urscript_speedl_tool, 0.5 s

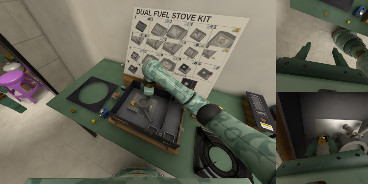R 60 470 351, 0 100 0, -17 0 -98, 32. L -434 290 182, 0 100 0, 94 0 -34, 70. Base. Head 0 50. Camera 545, 0 76 64, 100 0 0

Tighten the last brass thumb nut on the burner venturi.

speedl(in_tool([0.000, -0.001, 0.001, 0.00, 0.00, 0.00]), a=5) # right
rq_move(217) # right
speedl(in_tool([0.000, 0.000, 0.000, 0.00, 0.00, 0.00]), a=5) # left
rq_move(92) # left
set_base([0.000, 0.000, 0.000])
set_head([0.00, 0.00])
